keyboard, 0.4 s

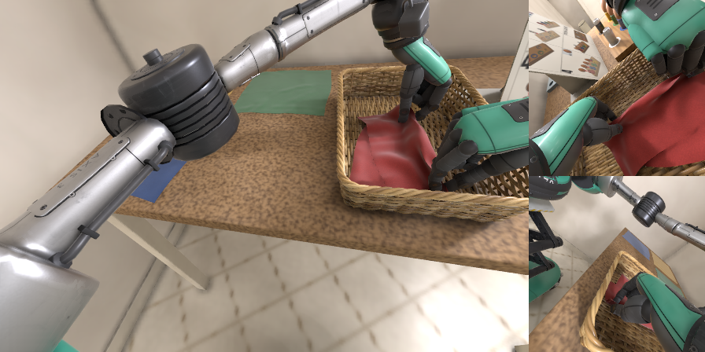R 227 268 193, -14 99 3, -97 -14 21, 0, tips 15 46 124, 16 61 124, 7 45 62, -10 43 56, -22 42 51. L 233 265 365, -17 99 3, -96 -17 21, 0, tips 16 -53 123, 15 -69 124, 6 -46 63, -10 -43 56, -22 -42 51. Base. Head 22 28. Camera 1096, -10 74 67, 99 14 0

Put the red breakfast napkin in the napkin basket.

R> z3 thumb -1 -25 4 index -1 9 3 middle 0 -1 10 ring 0 -1 7 little 0 -2 6
